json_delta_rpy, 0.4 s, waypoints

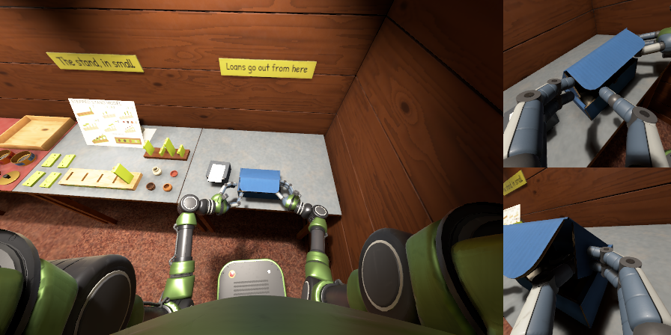R 517 -175 904, 93 37 -10, 36 -93 -9, 1, tips 0 -9 145, 12 8 146, -12 10 147. L 466 45 956, 70 -64 -33, -72 -60 -35, 36, tips 0 27 146, 12 -26 147, -12 -26 146. Base. Head -3 56. Camera 102 -5 1685, 56 -3 -83, -6 -100 0

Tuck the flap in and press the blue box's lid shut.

{"right": {"position": {"x": 0.3, "y": 1.8, "z": -2.0}, "rotation": {"roll": -0.1, "pitch": 0.4, "yaw": 0.6}, "thumb": {"thumb_x": 0.0, "thumb_y": 14.8, "thumb_z": -7.9}, "index": {"index_x": 0.0, "index_y": -6.0, "index_z": -1.0}, "middle": {"middle_x": 0.0, "middle_y": -16.0, "middle_z": -8.0}}, "left": {"position": {"x": 16.1, "y": -48.0, "z": 33.2}, "rotation": {"roll": 24.8, "pitch": -4.3, "yaw": -10.9}, "thumb": {"thumb_x": 0.0, "thumb_y": 0.1, "thumb_z": 0.0}, "index": {"index_x": 0.0, "index_y": -0.9, "index_z": 0.0}, "middle": {"middle_x": 0.0, "middle_y": -0.3, "middle_z": 0.1}}, "base": {"forward": 0.1, "left": 0.2, "turn_left": 0.0}}
